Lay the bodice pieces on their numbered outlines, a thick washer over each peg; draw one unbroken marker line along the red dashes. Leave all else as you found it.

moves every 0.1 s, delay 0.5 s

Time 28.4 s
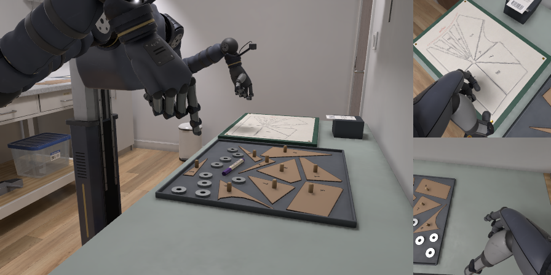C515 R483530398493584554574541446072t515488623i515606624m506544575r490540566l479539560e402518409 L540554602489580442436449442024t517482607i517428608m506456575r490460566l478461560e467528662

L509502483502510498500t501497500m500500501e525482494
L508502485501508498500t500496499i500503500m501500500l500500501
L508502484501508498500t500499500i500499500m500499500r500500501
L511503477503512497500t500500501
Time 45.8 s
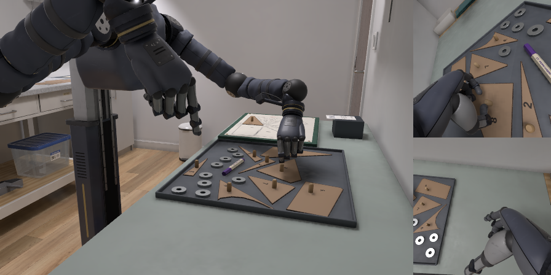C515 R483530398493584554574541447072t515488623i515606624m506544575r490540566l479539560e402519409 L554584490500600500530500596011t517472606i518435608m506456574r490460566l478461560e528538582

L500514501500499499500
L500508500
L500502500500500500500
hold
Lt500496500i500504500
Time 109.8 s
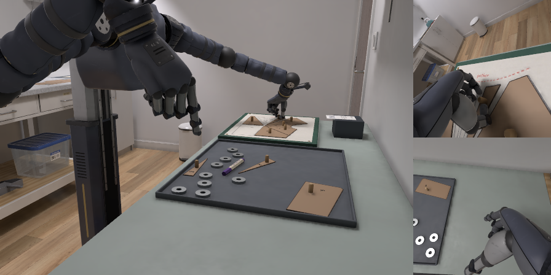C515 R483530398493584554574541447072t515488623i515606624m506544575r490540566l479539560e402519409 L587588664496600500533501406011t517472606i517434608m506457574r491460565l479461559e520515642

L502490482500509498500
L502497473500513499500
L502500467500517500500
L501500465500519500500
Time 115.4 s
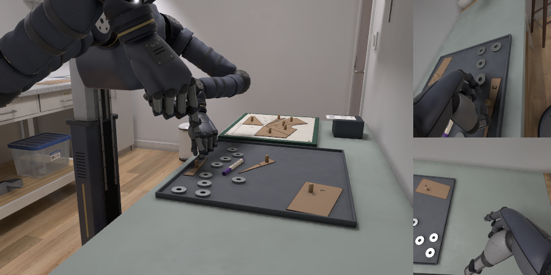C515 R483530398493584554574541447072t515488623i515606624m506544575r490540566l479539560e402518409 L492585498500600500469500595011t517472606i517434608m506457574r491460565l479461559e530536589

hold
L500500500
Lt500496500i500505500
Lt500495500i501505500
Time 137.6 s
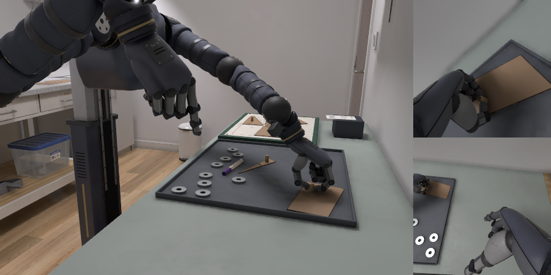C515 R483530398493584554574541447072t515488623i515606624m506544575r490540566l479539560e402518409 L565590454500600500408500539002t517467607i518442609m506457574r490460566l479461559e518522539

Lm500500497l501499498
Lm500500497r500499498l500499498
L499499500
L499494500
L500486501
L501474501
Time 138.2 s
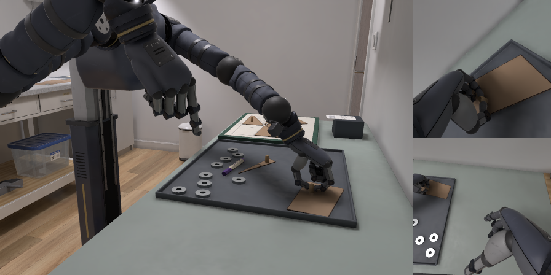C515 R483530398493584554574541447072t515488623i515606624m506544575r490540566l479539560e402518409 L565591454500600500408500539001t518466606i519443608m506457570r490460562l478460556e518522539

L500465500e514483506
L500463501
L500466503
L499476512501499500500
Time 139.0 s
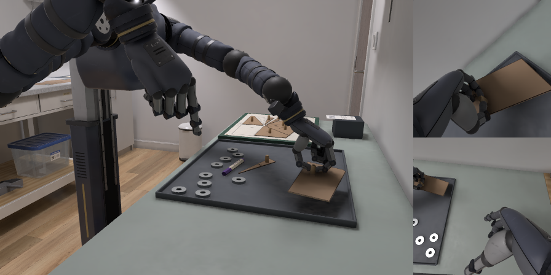C515 R483530398493584554574541447072t515488623i515606624m506544575r490540566l479539560e402519409 L565574454500600499408500539001t518466606i519443608m507457567r490459560l478459554e526515544

L494500551500498500500e515502550
L493501551500498500500e511502550
L493501551e507502550
L493501552500498501500e504501550
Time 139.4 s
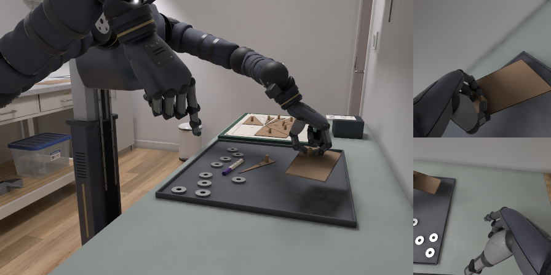C515 R483530398493584554574541447072t515488623i515606624m506544575r490540566l479539560e402519409 L563569465501600500407501538001t518466606i519443608m507457567r490459560l478459554e534516559

L493501552e501500549
L493501552501499500500t499499500i501504498r500499499e498498549
L493501552501498500500e495496549
L492501551
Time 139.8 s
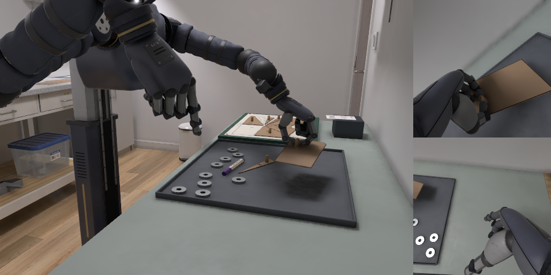C515 R483530398493584554574541447072t515488623i515606624m506544575r490540566l479539560e402518409 L561569487502600499407502536001t518466606i519443608m507457567r490459560l478459554e539517581

L492501551500499500500
L493500551500498500500
L492500552500498500500
L492500552500498500500e478487549
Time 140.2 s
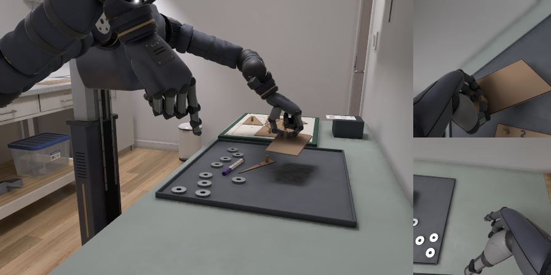C515 R483530398493584554574541447072t515488623i515606624m506544575r490540566l479539560e402518409 L558569510502600499406503533001t518466606i519443608m507457567r490459560l478459554e538516603

L492501551e475484548
L492500551500499500500e470483547
L492500552500498500500e466482545
L492500552e462479543
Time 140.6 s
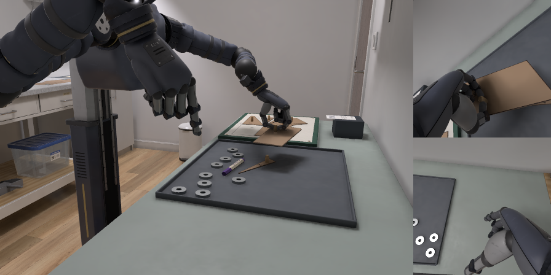C515 R483530398493584554574541447072t515488623i515606624m506544575r490540566l479539560e402519409 L555569533503600499405503531001t517466607i519444608m507457567r490459560l478459554e532514625

L491500552500499500500e459476538
L492500552500498499500
L492500552
L491500552500498500500
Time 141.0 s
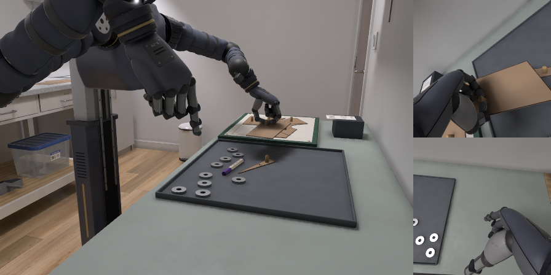C515 R483530398493584554574541447072t515488623i515606624m506544575r490540566l479539560e402519409 L552569556503600499404504529001t517466607i519444608m507457567r490459560l478459554e519507646

L491500552
L491500552500499500500
L491500551500498500500
L492500548
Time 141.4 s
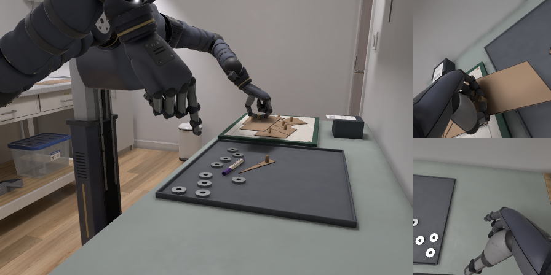C515 R483530398493584554574541447072t515488623i515606624m506544575r490540566l479539560e402518409 L548569579504600499404505526001t517466607i519444608m507457567r490459560l478459554e500495662

L492502544500499500500
L494509532
L496517520500499500500
L500526510
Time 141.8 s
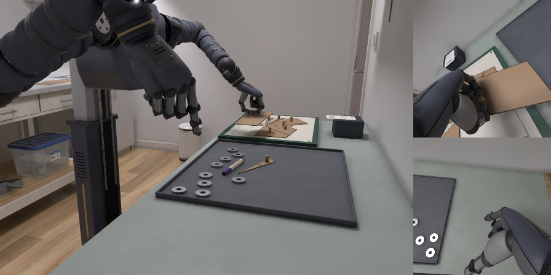C515 R483530398493584554574541447072t515488623i515606624m506544575r490540566l479539560e402518409 L545569601505600499403505524001t517466607i519444608m507457567r490459560l478459554e480482669

L501530503
L500525500
L500516500
L499507499
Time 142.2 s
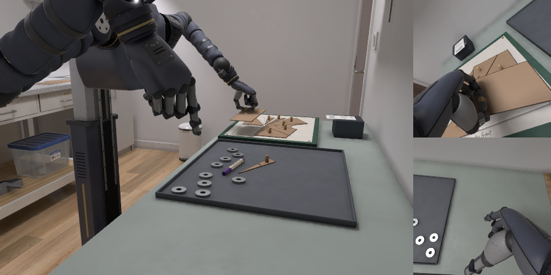C515 R483530398493584554574541447072t515488623i515606624m506544575r490540566l479539560e402518409 L542572618505600499403505523001t517466607i519444608m507457567r490459560l478459554e471477670

hold
L500500500t501498499
hold
L500500500499499500500
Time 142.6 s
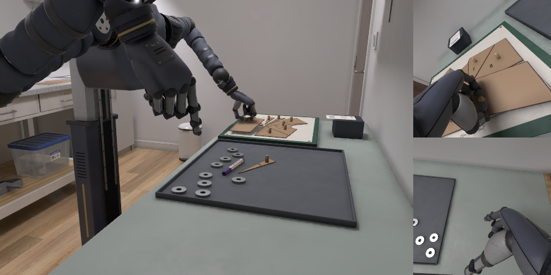C515 R483530398493584554574541447072t515488623i515606624m506544575r490540566l479539560e402518409 L542583620505600499403505522001t517466607i519444608m507457567r490459560l478459554e476483670

L500502500497496501500
L500504500496494502500
L501504500495493502500
L501504500496494502500
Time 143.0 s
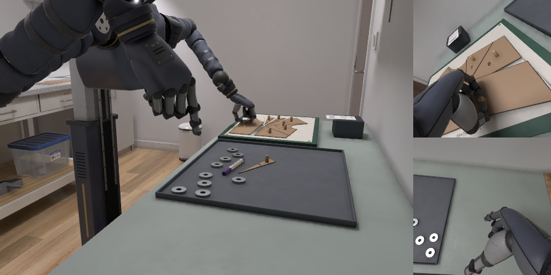C515 R483530398493584554574541447072t515488623i515606624m506544575r490540566l479539560e402518409 L542584620505600499403505522001t517466607i519444608m507457567r490459560l478459554e476483670

L500504500498497501500
L500504500
L500502500
hold
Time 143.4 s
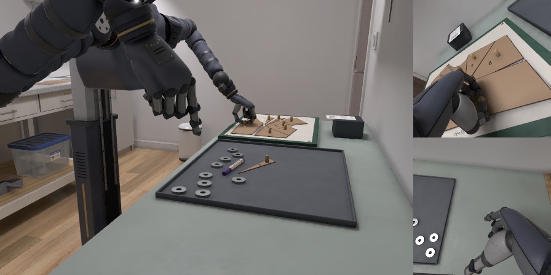C515 R483530398493584554574541447072t515488623i515606624m506544575r490540566l479539560e402518409 L542586619503600494401504515001t518466607i519444608m507457567r490459560l478459554e477484670

hold
Lt501499500i500502499
Lt500500501i500501500
Lt500502500i500498500
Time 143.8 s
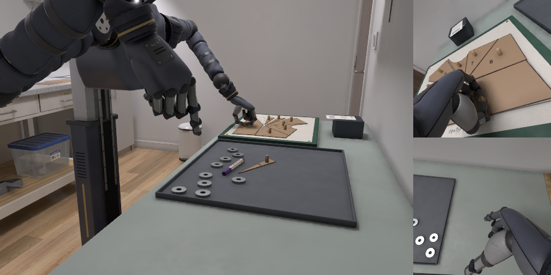C515 R483530398493584554574541447072t515488623i515606624m506544575r490540566l479539560e402518409 L542587619502600492401503511001t518466607i519444608m507457567r490459560l478459554e478485670

Lt500503501i500497500
Lt500504500i500496499
Lt500506501i499492500m500500502r500500502l500500501
Lt500502499i499494500m500500504l501501503
Li499496500m500500505r500500503l501501504
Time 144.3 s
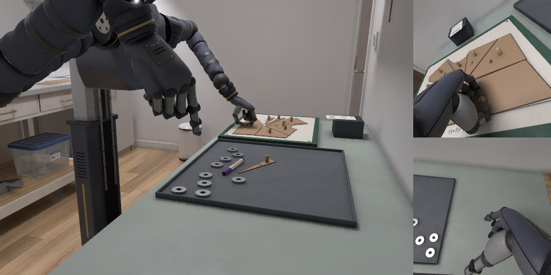C515 R483530398493584554574541447072t515488623i515606624m506544575r490540566l479539560e402518409 L542587619502600492401503511003t518468607i519443609m506457567r490459560l478459554e478485670

Lm500500504l501501503
Lm500500503r500500502l500500502
L500501500r500500502
Ll500500501
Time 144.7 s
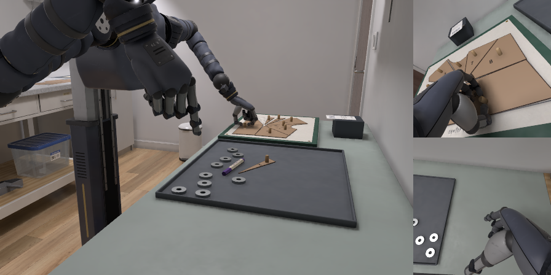C515 R483530398493584554574541447072t515488623i515606624m506544575r490540566l479539560e402518409 L542587619502600492401503511012t518473608i518435608m506457569r490459561l478460555e478485670

Lr500501501
Lr500501501
Lr500501501
hold
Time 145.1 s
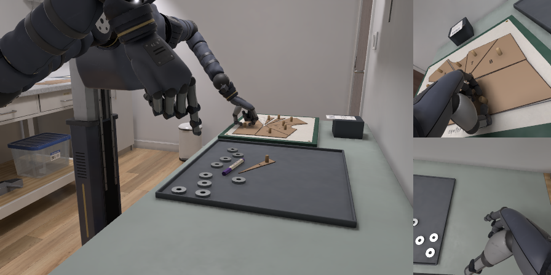C515 R483530398493584554574541447072t515488623i515606624m506544575r490540566l479539560e402518409 L542587619502600492401503511011t518472607i518434608m506457574r490459564l479460559e478485670

hold
L500495500
L500489499e492497501
L501484497500499500500e491496501
L504482492500498500500
L510487483500495501500
L516495471500493501500
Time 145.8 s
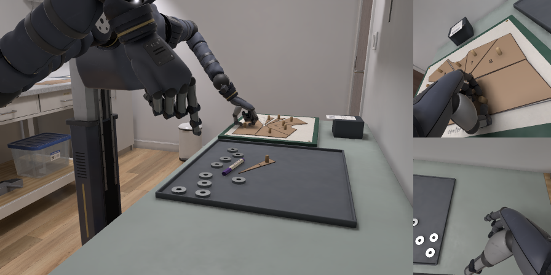C515 R483530398493584554574541447072t515488623i515606624m506544575r490540566l479539560e402518409 L542587619502600492401503511011t518472607i518434608m506457574r490460566l479461559e477485670

L521499460501490500500
L523500454501488500500
L523499451501487501500
L520500451501487501500
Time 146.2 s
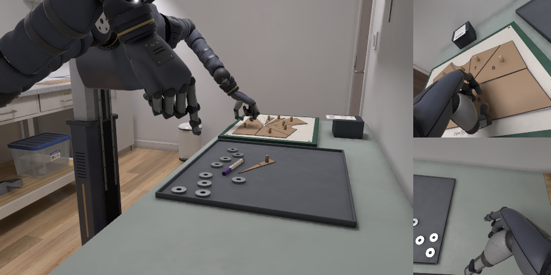C515 R483530398493584554574541446072t515488623i515606624m506544575r490540566l479539560e402518409 L544580615502600492400503507011t518472607i518434608m506457574r490460566l479461559e477484670

L517500452501487500500
L514500453501487500500e551519460
L512500454501487501500
L510499455501487501500
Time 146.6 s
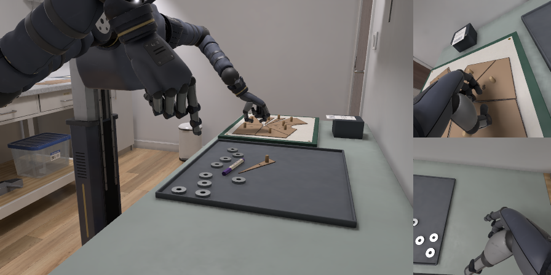C515 R483530398493584554574541446072t515488623i515606624m506544575r490540566l479539560e402519409 L553580596502600493400502490011t518472607i518434608m506457574r490460566l479461559e498495663

L506500455501487501500
L504500456501487501500
L502500457501487501500
L499500458501487501500e521513448
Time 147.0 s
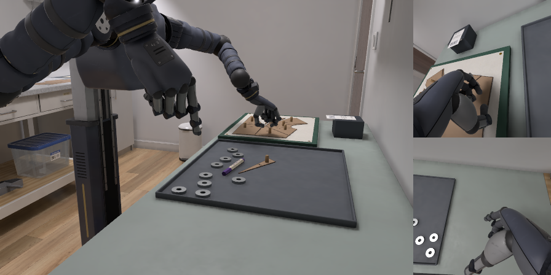C515 R483530398493584554574541446072t515488623i515606624m506544575r490540566l479539560e402518409 L560580575503600494404501471011t518472607i518434608m506457574r490460566l479461559e520504646

L496500458501488500500e517511448
L494500458501488500500e512512449
L492500459501487501500e507514450
L490500460501487501500e504511450
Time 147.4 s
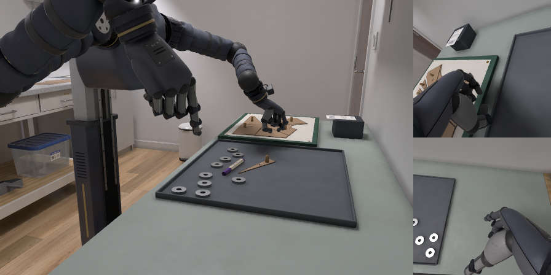C515 R483530398493584554574541446072t515488623i515606624m506544575r490540566l479539560e402518409 L561580556502600496412500452011t518472607i518434608m506457574r490460566l479461559e533512624

L487500461501487501500e504502450
L484499462500487501500e503494450
L482499463500488500500e501489452
L482500466501488500500e497491454
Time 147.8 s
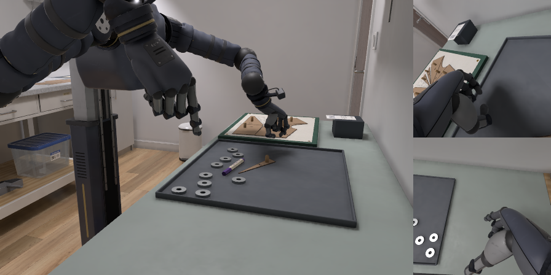C515 R483530398493584554574541446072t515488623i515606624m506544575r490540566l479539560e402518409 L559580538502600498423500436011t518472607i518434608m506457574r490460566l479461559e538517601

L484504473501490501500e494499464
L487508481500493501500e493505476
L493510491
L498509497500499500500
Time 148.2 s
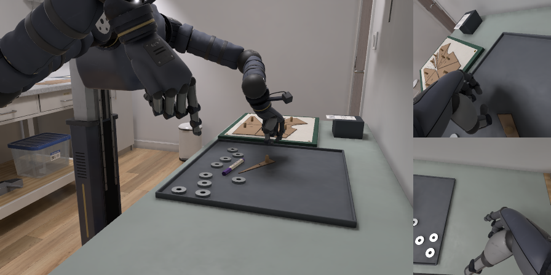C515 R483530398493584554574541446072t515488623i515606624m506544575r490540566l479539560e402518409 L552580521501600499437500422011t518472607i518434608m506457574r490460566l479461559e539516579

L500506500
hold
hold
hold
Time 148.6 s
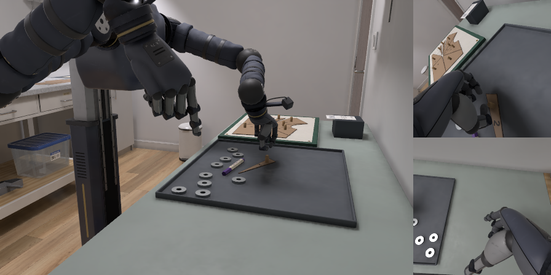C515 R483530398493584554574541447072t515488623i515606624m506544575r490540566l479539560e402518409 L546583512500600500446500416011t518472607i518434608m506457574r490460566l479461559e536517568

L500506500
L500512500
L499515500
L499513500
L500508501
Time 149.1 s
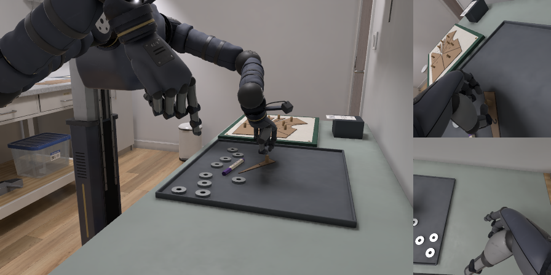C515 R483530398493584554574541447072t515488623i515606624m506544575r490540566l479539560e402518409 L546584512500600500447500415011t518472607i518434608m506457574r490460566l479461559e536518567

hold
hold
Lt500496500i500505500
Lt500495500
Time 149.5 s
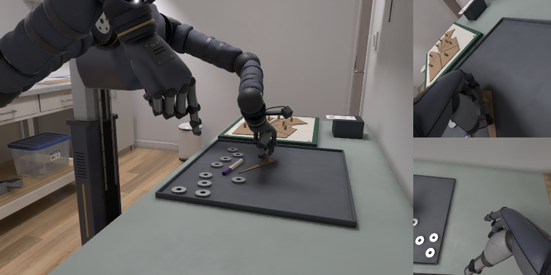C515 R483530398493584554574541447072t515488623i515606624m506544575r490540566l479539560e402518409 L546590512500600500447500415011t518472607i518434608m506457574r490460566l479461559e535521566

Li501506500
Li501506500
Lt500499500i501506500
Lt500498500i500506500
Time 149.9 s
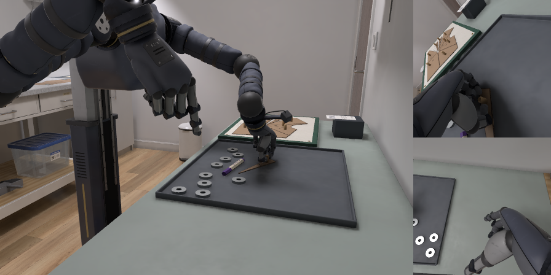C515 R483530398493584554574541447072t515488623i515606624m506544575r490540566l479539560e402518409 L546591512500600500446500416011t518472607i518434608m506457574r490460566l479461559e534521567

Lt500501499i500501499
Lm500500499r500500499l500500499
Lm500500498r500500498
Lt500498499i500502499l500500498
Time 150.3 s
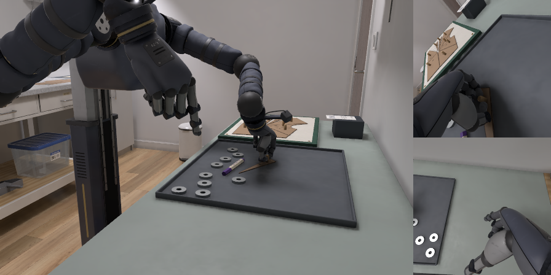C515 R483530398493584554574541447072t515488623i515606624m506544575r490540566l479539560e402518409 L546591512500600500446500416003t518467607i519442609m507457574r490460566l479461559e535521567

Lt500498500m500500498
hold
Lr500499499
L500499500
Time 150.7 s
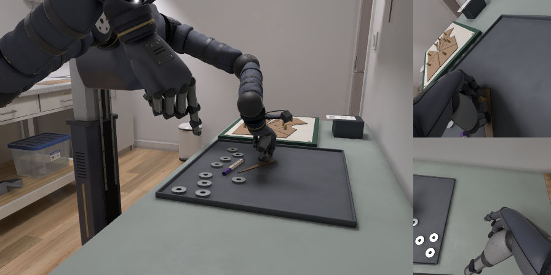C515 R483530398493584554574541447072t515488623i515606624m506544575r490540566l479539560e402519409 L546591512500600500447500416003t518468606i519443608m507457574r490460565l479461559e535521567

L500494500
L500487500
L500476500
L500466500e509476502
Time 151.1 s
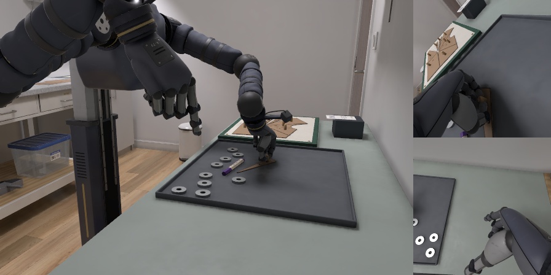C515 R483530398493584554574541447072t515488623i515606624m506544575r490540566l479539560e402518409 L546591512500600500447500416002t518467607i518443608m507457571r490460564l478461557e535521567

L500462501e511465499
L501465503e510463500
L504475510500499501500e509468507
L508485519500497501500e508473513
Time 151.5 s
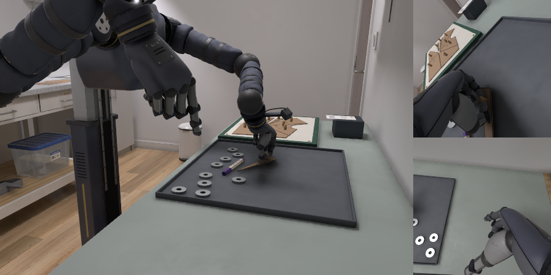C515 R483530398493584554574541447072t515488623i515606624m506544575r490540566l479539560e402519409 L546587512500600500446500416002t518467607i518443608m507457571r490459563l478461557e536519567

L513493531500496500500e508473521
L516498542501495500500e508469530
L517500549501493501500e506478536
L517499550501493501500e504488543
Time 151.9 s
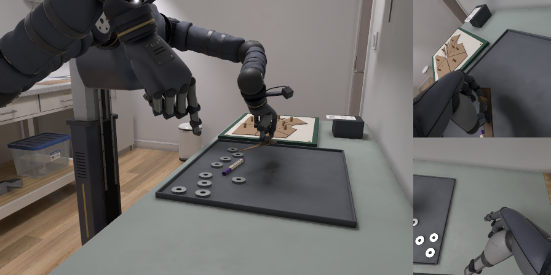C515 R483530398493584554574541447072t515488623i515606624m506544575r490540566l479539560e402519409 L546571513501600500446500416002t518467607i518443608m507457571r490459563l478461557e540504569

L517500551500493500500e500495544
L516501551501493500500e499495544
L515499551501493500500
L513500550501493500500
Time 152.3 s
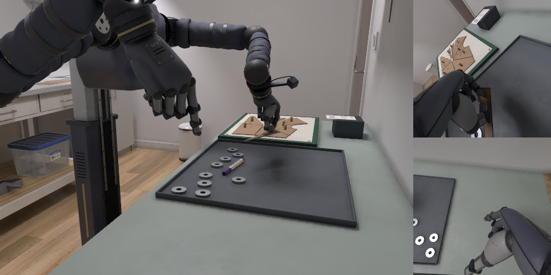C515 R483530398493584554574541447072t515488623i515606624m506544575r490540566l479539560e402519409 L552569528500600500452501412002t518467607i518443608m507457571r490459563l478461557e544493581

L512500550501493500500
L511500550501494500500
L510500551501494500500e487495538
L509500551501493499500e485495537
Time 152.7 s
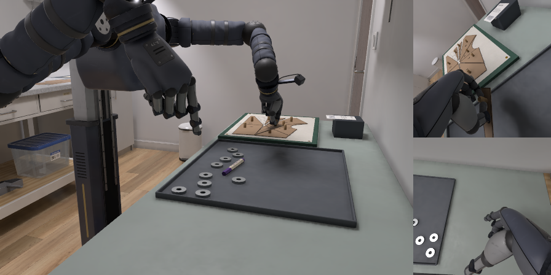C515 R483530398493584554574541447072t515488623i515606624m506544575r490540566l479539560e402519409 L560569550500600501462501407002t518467607i518443608m507457571r490459563l478461557e543490601

L508500550501493499500
L507500550501493500500
L506500550501493500500
L505500550501493500500
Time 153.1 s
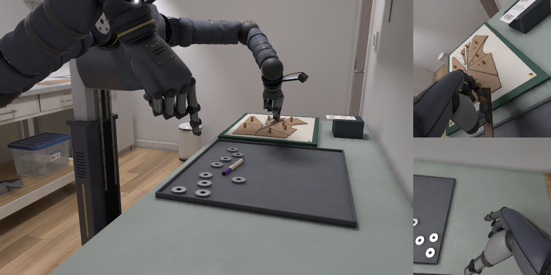C515 R483530398493584554574541447072t515488623i515606624m506544575r490540566l479539560e402518409 L565569572499600502471502404002t518467607i518443608m507457571r490459563l478461557e538489619

L503500550501493500500
L503500550500493499500
L502500550500493499500
L501499550501494500500
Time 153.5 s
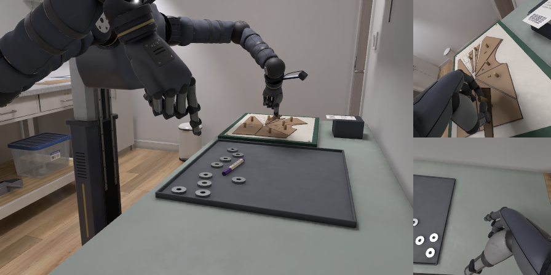C515 R483530398493584554574541447072t515488623i515606624m506544575r490540566l479539560e402518409 L569569595500600503482503402002t518467607i518443608m507457571r490459563l478461557e530489634

L499500549501494500500
L498500549501493500500
L497500550501493500500
L496500550501493499500
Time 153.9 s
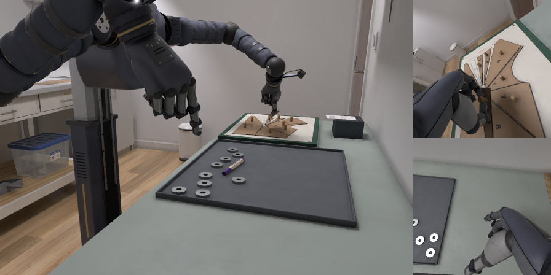C515 R483530398493584554574541447072t515488623i515606624m506544575r490540566l479539560e402518409 L571569617500600503493503400002t518467607i518443608m507457571r490459563l478461557e520490647

L495500550501493499500
L495500549501493500500
L494501545501494500500
L494503538501495500500
